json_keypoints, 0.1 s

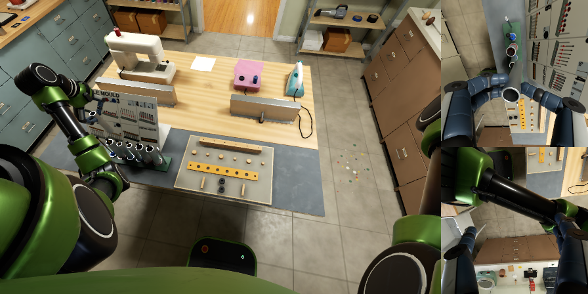R 234 -341 1587, 0 0 -100, 100 0 0, 126, tips 0 -75 146, 12 74 147, -12 74 147. L 496 588 1181, -5 0 -100, 98 -20 -5, 16, tips 0 16 128, 12 -16 131, -12 -17 131. Base. Head 10 59. Camera 102 13 1769, 51 9 -86, 18 -98 0
{"right": {"points": [234.4, -341.2, 1707.4, 160.9, -341.3, 1587.7, 307.0, -341.4, 1587.1], "thumb": [0.0, -74.8, 145.6], "index": [11.5, 73.6, 146.7], "middle": [-11.5, 73.6, 146.7]}, "left": {"points": [502.0, 588.0, 1300.4, 513.4, 585.0, 1179.7, 478.5, 591.9, 1181.5], "thumb": [0.0, 15.9, 127.9], "index": [11.5, -16.5, 130.6], "middle": [-11.5, -17.1, 130.7]}, "base": [0.0, 0.0, 0.000], "head": [0.182, 1.026]}

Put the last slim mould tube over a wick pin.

{"right": {"points": [234.2, -341.0, 1707.4, 160.7, -341.1, 1587.7, 306.8, -341.3, 1587.2]}, "left": {"points": [492.5, 642.4, 1301.5, 495.3, 641.7, 1181.1, 474.7, 644.9, 1182.4], "thumb": [0.0, 9.3, 125.3], "index": [11.5, -9.3, 126.8], "middle": [-11.5, -8.2, 125.7]}, "base": [-0.1, 0.0, 0.000]}
